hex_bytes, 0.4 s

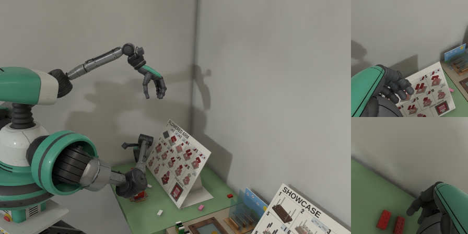R -180 828 1325, -1 100 3, -37 -3 93, 22, tips 15 21 124, 15 72 126, 7 43 74, -10 40 66, -22 39 59. L -79 379 1147, 5 94 -35, -91 -10 -40, 45, tips 15 -17 124, 21 -77 125, 4 -77 125, -13 -77 122, -28 -80 109. Base. Camera 878, 1 38 92, 100 -3 0

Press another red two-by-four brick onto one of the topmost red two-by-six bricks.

7ED88486C81D80F6FEC5C80080080080080080080080080080080080080080080080080080080080080087C800800800800800800800800800800800800800800800800800800
